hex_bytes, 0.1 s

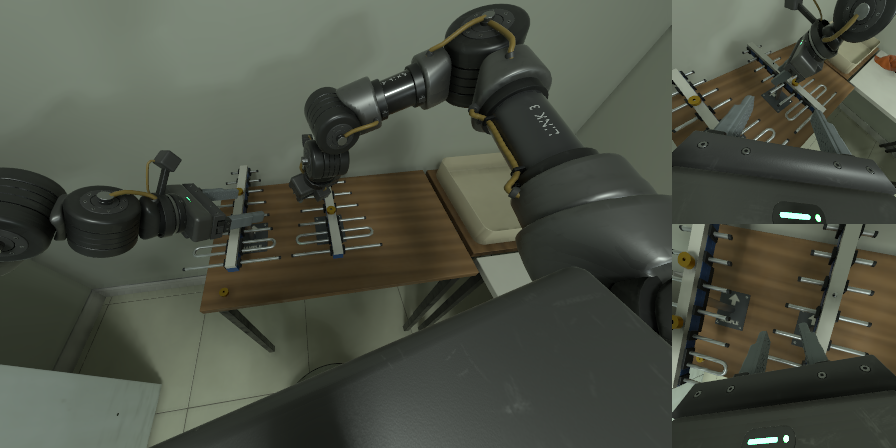R -75 471 459, -27 88 40, 82 0 57, 42. L -186 362 323, 58 53 62, 73 0 -68, 80. Base. Head -21 53. Camera 683, 0 80 60, 100 0 0

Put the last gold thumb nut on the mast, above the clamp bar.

8237EA85680E8E88029EB800800800800800800451800800800800800
